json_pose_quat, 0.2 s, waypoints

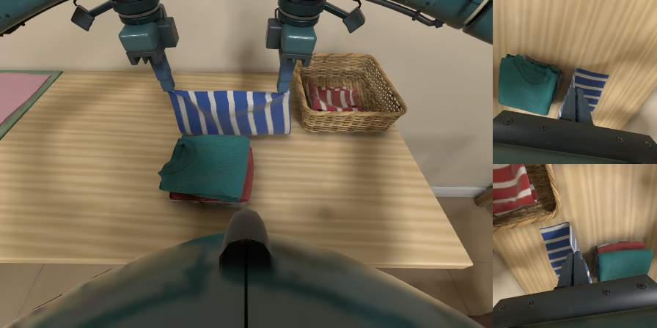R 514 -73 161, 5 6 -100, -100 1 -5, 2. L 517 157 161, 4 -6 -100, 100 1 4, 2. Base. Head 0 52. Camera 105 0 426, 62 0 -79, 0 -100 0
{"right": {"position": [0.514, -0.073, 0.161], "rotation": [0.040, -0.702, 0.711, 0.004], "gripper": 0.002}, "left": {"position": [0.517, 0.157, 0.161], "rotation": [0.035, 0.705, 0.708, -0.008], "gripper": 0.002}, "base": [0.000, 0.000, 0.000], "head": [-0.001, 0.906]}

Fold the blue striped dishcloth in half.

{"right": {"position": [0.521, -0.073, 0.146], "rotation": [0.046, -0.702, 0.710, -0.002], "gripper": 0.000}, "left": {"position": [0.525, 0.156, 0.146], "rotation": [0.038, 0.705, 0.708, -0.005], "gripper": 0.005}, "head": [0.001, 0.906]}
